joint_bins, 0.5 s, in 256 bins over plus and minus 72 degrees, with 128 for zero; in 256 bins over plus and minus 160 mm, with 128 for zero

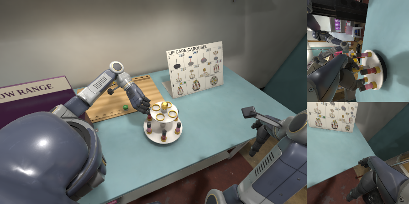R joints -32 43 20 113 -23 -115 -5, 479 -115 200, 0 0 -100, 100 0 0, 96, tips 15 -12 123, 21 106 124, 4 106 125, -13 107 122, -28 104 102. L joints 72 65 -73 72 118 -103 -148, 446 307 123, 46 -54 -71, 74 67 -3, 19, tips 16 -23 125, 15 -71 126, 7 -42 67, -10 -42 58, -22 -40 53. Torso joints 566. Base. Head 34 45. Camera 101 47 609, 58 39 -71, 56 -83 0

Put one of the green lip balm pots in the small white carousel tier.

128 128 128 128 128 128 128 255 128 128 128 128 128 128 128 128 128 128 128 128 128 128 128 150 125 126 152 120 150 165 56 128 128 128 128 128 128 127 127 131 128 129 131 129 130 132 128 128 128 128 128 128
